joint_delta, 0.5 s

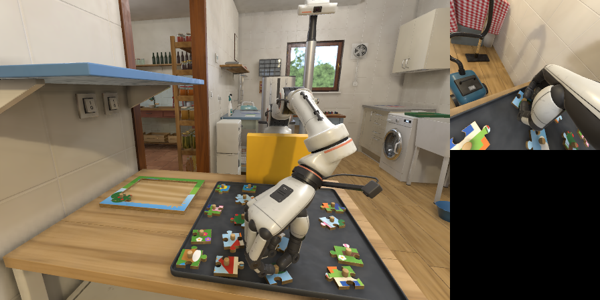R joints -5 69 37 -60 69 58, 913 -36 13, 4 -5 -100, 58 -81 6, 0, tips 24 50 155, 26 79 157, 9 62 105, -14 57 93, -30 55 84. Torso joints 479. Base. Camera 1304 -63 377, -95 -18 -26, -18 98 -1

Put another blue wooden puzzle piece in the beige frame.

R507461531509493478500t501508496i501492496m500500491r500500492l501502493 B500500500
